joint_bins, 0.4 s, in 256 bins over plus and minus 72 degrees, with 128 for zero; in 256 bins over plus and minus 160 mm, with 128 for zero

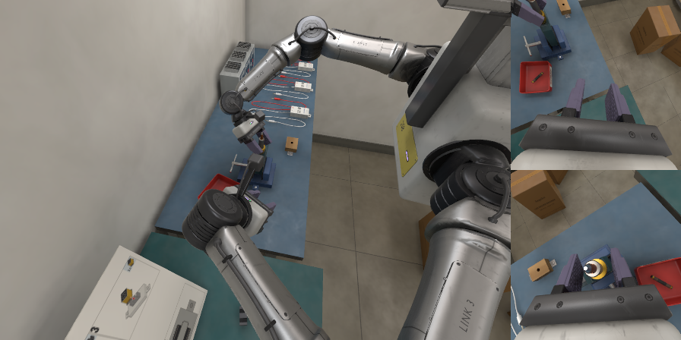R joints 96 8 -122 70 -26 84 -120, 483 10 168, -71 23 -67, 31 95 0, 46. L joints 85 72 -84 109 136 -82 99, 411 295 279, -31 -68 -67, -91 41 0, 36. Torso joints 338. Base. Camera 361 558 735, 16 -61 -78, -96 -29 3

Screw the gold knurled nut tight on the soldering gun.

128 128 128 127 127 129 126 0 128 128 128 128 128 128 128 96 128 128 128 128
